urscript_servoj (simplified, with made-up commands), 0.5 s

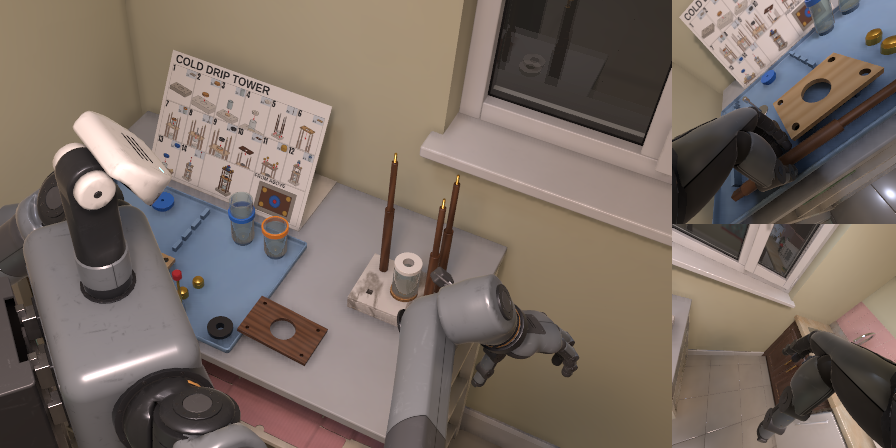R joints 79 94 -65 133 75 -69 64, 541 -225 1279, 0 0 -100, 100 0 0, 96, tips 17 -13 122, 29 106 123, 6 107 125, -18 107 121. L joints -51 18 36 93 62 -36 -25, 40 627 807, -6 -5 -100, -79 -60 8, 23, tips 17 -27 123, 25 -67 125, 6 -66 125, -13 -41 66. Torso joints 809. Base. Camera -14 -780 2315, 30 62 -72, 91 -40 3
right: servoj([1.3790, 1.6421, -1.1373, 2.3127, 1.3036, -1.2013, 1.1119])
right: rq_move(0)
right: set_thumb([0.017, -0.013, 0.122])
right: set_index([0.029, 0.106, 0.123])
right: set_middle([0.006, 0.107, 0.125])
right: set_ring([-0.018, 0.107, 0.121])
left: servoj([-0.8955, 0.3086, 0.6266, 1.6274, 1.0893, -0.6313, -0.4401])
left: rq_move(195)
left: set_thumb([0.017, -0.027, 0.123])
left: set_index([0.025, -0.067, 0.125])
left: set_middle([0.006, -0.066, 0.125])
left: set_ring([-0.013, -0.041, 0.066])
set_torso([0.809])
set_base([0.000, 0.000, 0.0000])

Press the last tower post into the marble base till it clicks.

right: servoj([1.3795, 1.6401, -1.1373, 2.3122, 1.3028, -1.2026, 1.1129])
left: servoj([-0.8846, 0.3133, 0.6229, 1.6030, 1.1097, -0.6213, -0.4625])
left: set_ring([-0.013, -0.041, 0.067])
set_base([0.000, 0.000, -0.0001])
